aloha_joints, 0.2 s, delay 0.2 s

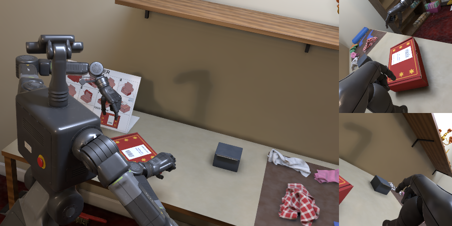R joints 22 53 -65 142 143 77 -100, 391 -163 134, 67 2 -74, 74 2 67, 45, tips 15 6 125, 15 88 125, 7 44 74, -10 40 66, -22 39 59. L joints 80 72 -82 103 121 -63 -59, 410 268 165, 2 -8 -100, -16 98 -9, 41, tips 14 -9 124, 15 -85 125, 6 -43 74, -10 -40 66, -21 -40 60. Torso joints 320. Base. Camera -578 -1061 1114, 63 61 -48, 73 -67 12
[1.397, 1.256, -1.431, 1.802, 2.106, -1.092, -1.025, 0.42, 0.014, -0.009, 0.124, 0.015, -0.085, 0.125, 0.006, -0.043, 0.074, -0.010, -0.040, 0.066, -0.021, -0.040, 0.060, 0.384, 0.926, -1.127, 2.479, 2.502, 1.336, -1.743, 0.47, 0.015, 0.006, 0.125, 0.015, 0.088, 0.125, 0.007, 0.044, 0.074, -0.010, 0.040, 0.066, -0.022, 0.039, 0.059, 0.320, 0.000, 0.000, 0.000]

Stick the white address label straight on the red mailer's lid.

done
